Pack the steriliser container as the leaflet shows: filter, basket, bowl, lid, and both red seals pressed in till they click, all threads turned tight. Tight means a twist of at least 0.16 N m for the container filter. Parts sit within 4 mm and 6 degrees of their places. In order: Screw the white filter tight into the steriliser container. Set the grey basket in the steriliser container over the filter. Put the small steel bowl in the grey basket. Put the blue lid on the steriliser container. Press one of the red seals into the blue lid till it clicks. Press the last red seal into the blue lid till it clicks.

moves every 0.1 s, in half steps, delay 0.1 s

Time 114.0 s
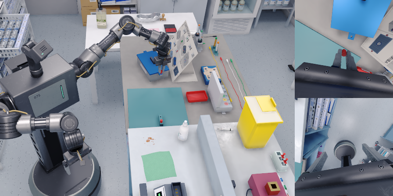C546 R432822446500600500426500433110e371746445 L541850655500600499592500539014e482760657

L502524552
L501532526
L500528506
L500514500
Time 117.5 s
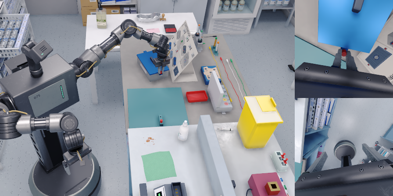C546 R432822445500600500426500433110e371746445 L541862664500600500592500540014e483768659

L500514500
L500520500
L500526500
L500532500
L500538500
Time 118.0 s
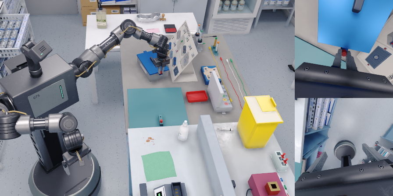C546 R432822445500600500426500433110e371746445 L541862664501600500591499540014e483769659

L498540499
L498540499
hold
hold
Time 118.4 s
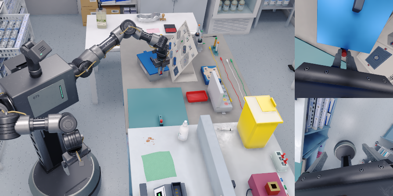C546 R431822445500600500426500433110e371746445 L541863664502600500591498541015e483769660

hold
L498530499
L498522499
L498516499
L498512499
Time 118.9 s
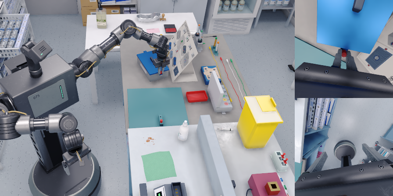C546 R432822445500600500426500433110e371746445 L541863664501600500591499540014e483769660

L498510499
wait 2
L500502500
L498502499500500500518
hold
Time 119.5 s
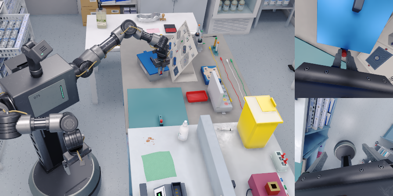C546 R432822445500600500426500433110e371746445 L541863664500600500592500540014e483769659

hold
hold
L500496500
L500476500
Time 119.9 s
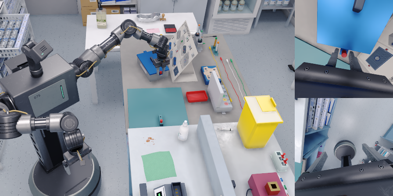C546 R432822446500600500426500433110e371746445 L541864664501600500591499540032e483769660

L500454496
L497436473
L496432449
L498454422
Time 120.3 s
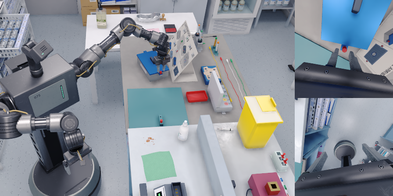C546 R432822446500600500426500433110e371746445 L541856662501600500591499540032e481764659

L496486402499502502500
L496506393
L497510394
L496508392
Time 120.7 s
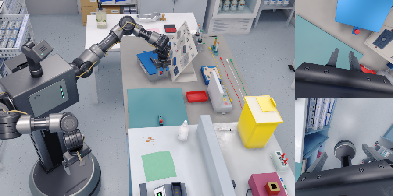C546 R432822445500600500426500433110e371746445 L541850643500600500592500540032e483761656

L494508391
L494508393
L496508392e537500448
L497508394
